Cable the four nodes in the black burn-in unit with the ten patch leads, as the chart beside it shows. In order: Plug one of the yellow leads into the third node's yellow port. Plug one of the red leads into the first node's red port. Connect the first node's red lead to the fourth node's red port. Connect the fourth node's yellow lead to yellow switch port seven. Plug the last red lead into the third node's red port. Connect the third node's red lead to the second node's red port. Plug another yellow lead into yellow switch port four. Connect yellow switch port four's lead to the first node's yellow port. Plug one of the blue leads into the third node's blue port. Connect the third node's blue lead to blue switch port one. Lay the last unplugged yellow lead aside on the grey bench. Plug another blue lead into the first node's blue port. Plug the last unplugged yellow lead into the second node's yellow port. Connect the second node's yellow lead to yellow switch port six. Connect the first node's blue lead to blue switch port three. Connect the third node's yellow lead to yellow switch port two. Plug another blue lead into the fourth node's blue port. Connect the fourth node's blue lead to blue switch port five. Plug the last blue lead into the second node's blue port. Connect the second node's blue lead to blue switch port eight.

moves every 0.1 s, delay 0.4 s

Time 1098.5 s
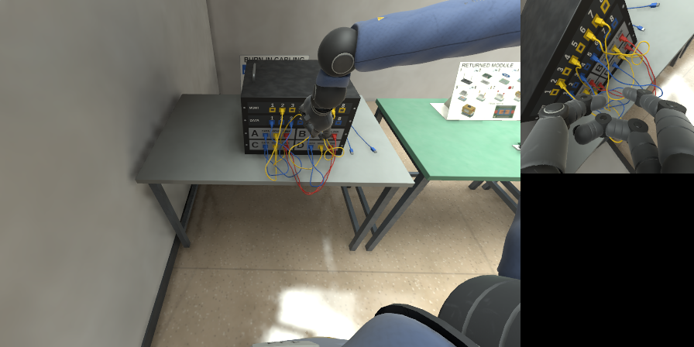C546 R543616416502581559547551428000t500487669i515534678m485475619e640512348 E486546

R483475500490516516500
R488481500493513513500
R492487499496508509500
R495492499498504505500
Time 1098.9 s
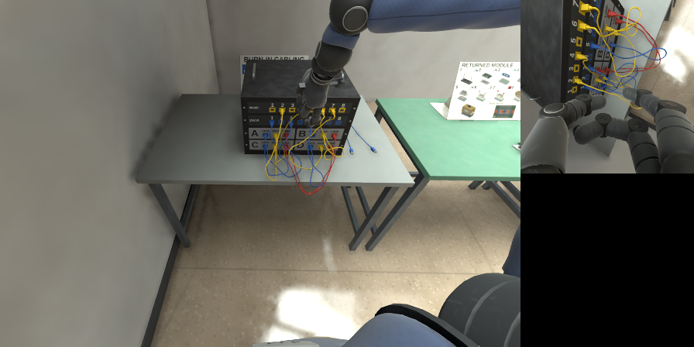C546 R534604416491587549515550415000t500487669i515534678m485475619e642508344 E486546

R497496498500501501500
hold
hold
hold
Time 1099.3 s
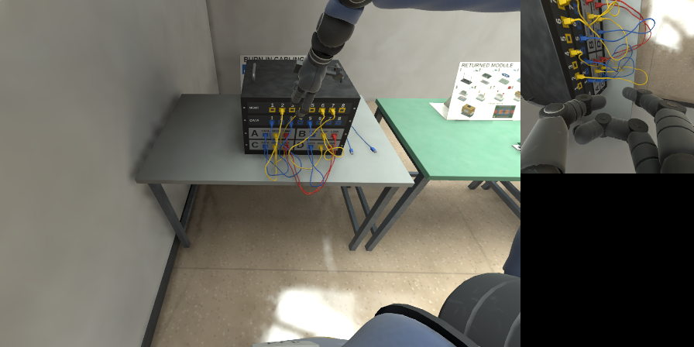C546 R528594416482590540485538409000t500487669i515534678m485475619e643508343 E486546

B501498500
B502494500
B503490500
B504486500
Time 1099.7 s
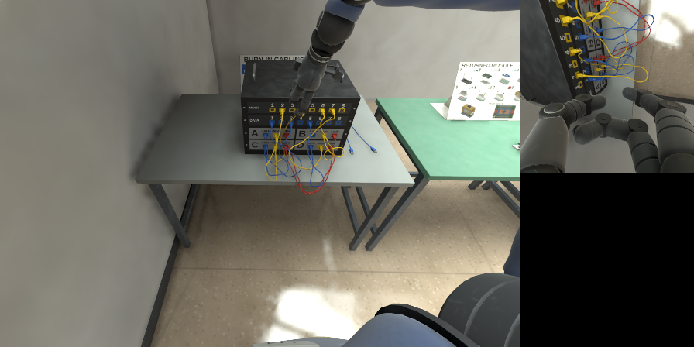C546 R527593416481590540484537409000t500487669i515534678m485475619e643508343 E486546

B505482500
B507478500
B508474500
B509471499
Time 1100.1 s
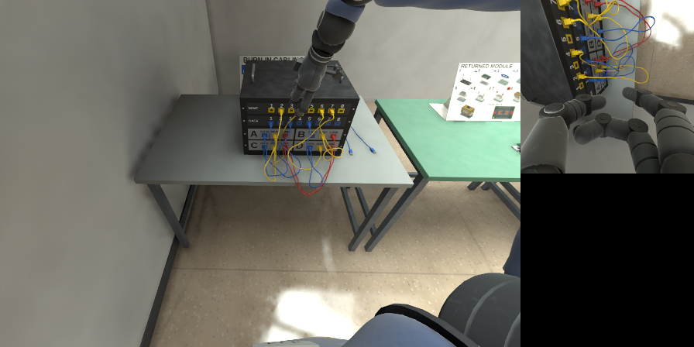C546 R528593417481590540484538409000t500487669i515534678m485475619e644508344 E486546

B510467499
B511464500
B512461500
R499499499 B513458500
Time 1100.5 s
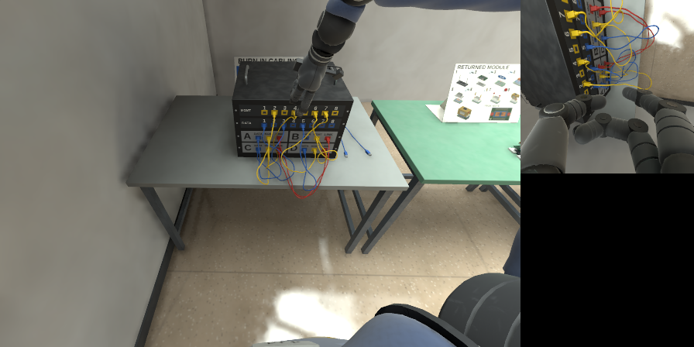C546 R528593417481590540484537409000t500487669i515534678m485475619e644508343 E486546

B514455500
B515454500
B515453500
B515451500
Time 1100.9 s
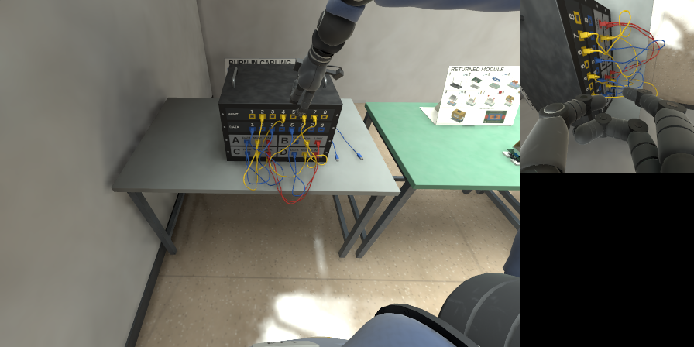C546 R528593417481590540484537409000t500487669i515534678m485475619e644508343 E486546

B516450500
B516449499
B516449499
B516449500
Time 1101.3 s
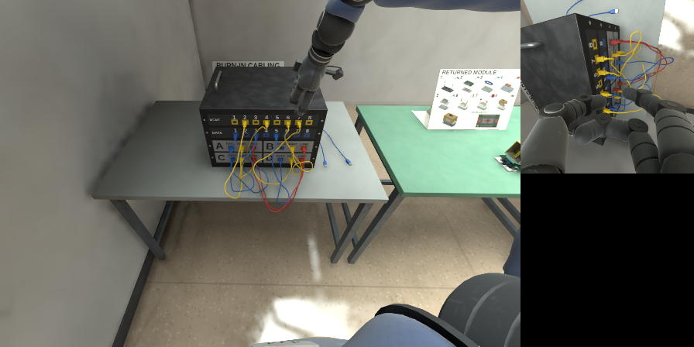C546 R528594417481590540484537409000t500487669i515534678m485475619e643508343 E486546

B516449500
B515450500
B515450500
B515451500
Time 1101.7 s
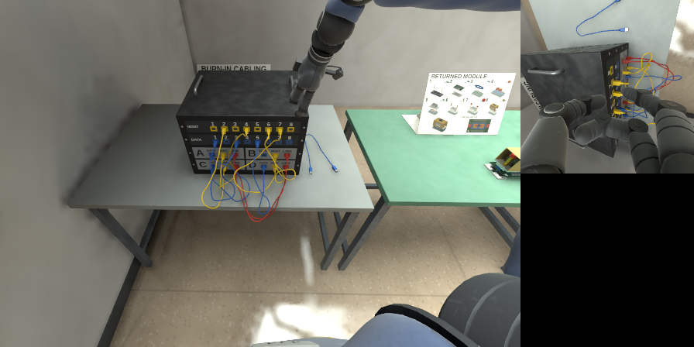C546 R527593417481590540484537409000t500487669i515534678m485475619e643508343 E486546

B515454500
B514455500
B513458499
B512461500
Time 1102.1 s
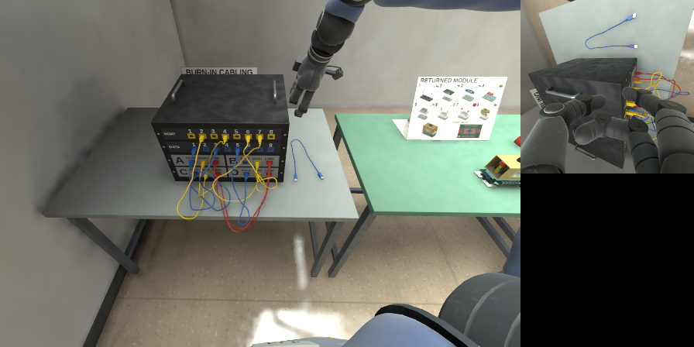C546 R527593416481590540484537409000t500487669i515534678m485475619e643508343 E486546

B511464500
B510466500
B510469500
B509473500
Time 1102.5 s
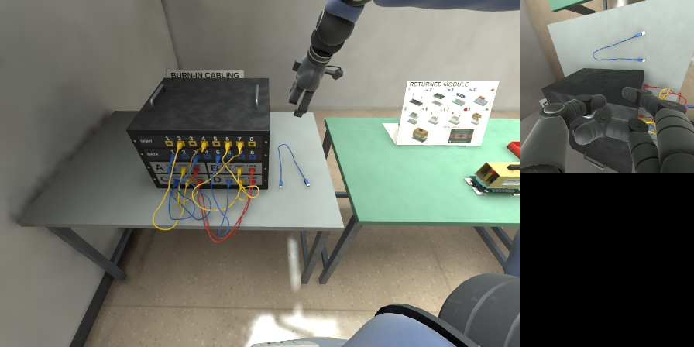C546 R527594416481590540484537409000t500487669i515534678m485475619e643508343 E486546

B507478500
B506482500
B505485500
B503489500
